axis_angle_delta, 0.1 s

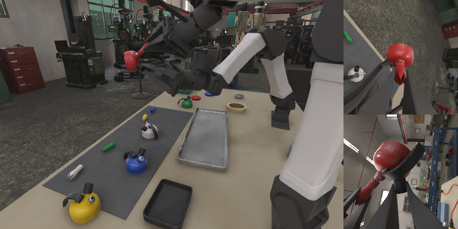R 500 143 263, 54 80 25, 30 9 -95, 17. L 479 149 329, 82 1 -57, 45 -62 64, 17. Camera 178 583 363, 41 -81 -43, -89 -46 1

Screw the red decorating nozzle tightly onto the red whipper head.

right position: 0.0 0.0 0.0; gripper: 0.7
left position: 0.0 0.0 0.0; rotation: 0.80 0.03 -0.60 0.5; gripper: 3.6
